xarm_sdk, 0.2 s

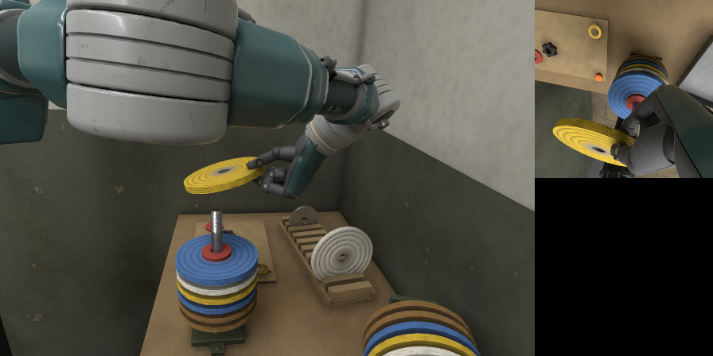R 403 -229 324, -55 81 -20, 12 -16 -98, 0, tips 14 35 124, 16 56 125, 7 45 63, -10 42 56, -22 41 51. Base. Camera 135 -718 527, 48 80 -36, 86 -50 4
arm.set_servo_cartesian([403.1, -228.9, 324.0, -101.3, -0.5, 34.1])
arm.set_gripper_position(0)
arm.move_thumb(14.3, 35.5, 124.4)
arm.move_index(16.0, 56.2, 125.3)
arm.move_middle(6.7, 44.6, 63.0)
arm.move_ring(-10.3, 42.1, 55.9)
arm.move_little(-22.0, 41.3, 50.7)
base.move(0.0, 0.0, 0.0)

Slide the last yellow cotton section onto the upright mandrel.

arm.set_servo_cartesian([366.6, -263.2, 316.9, -91.1, -0.1, 21.2])
arm.move_thumb(19.3, 62.5, 113.4)
arm.move_index(20.9, 32.3, 113.8)
arm.move_middle(6.7, 44.6, 62.8)
arm.move_ring(-10.5, 42.3, 55.8)
arm.move_little(-21.6, 41.3, 50.5)
